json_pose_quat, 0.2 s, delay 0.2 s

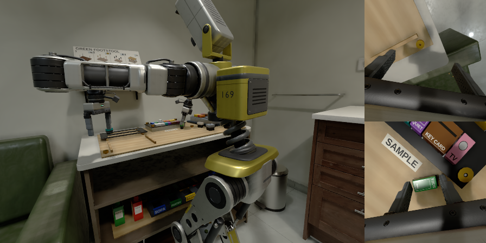R 535 -210 854, 25 23 -94, 68 -74 0, 53. L 403 364 927, 0 0 -100, -65 76 0, 110. Base. Camera -375 527 1075, 76 -62 -18, -64 -77 -4
{"right": {"position": [0.535, -0.210, 0.854], "rotation": [0.064, -0.917, -0.358, -0.162], "gripper": 0.053}, "left": {"position": [0.403, 0.364, 0.927], "rotation": [0.000, 0.347, -0.938, 0.000], "gripper": 0.110}, "base": [0.000, 0.000, 0.000]}

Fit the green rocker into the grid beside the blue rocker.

{"right": {"position": [0.534, -0.210, 0.850], "gripper": 0.013}}
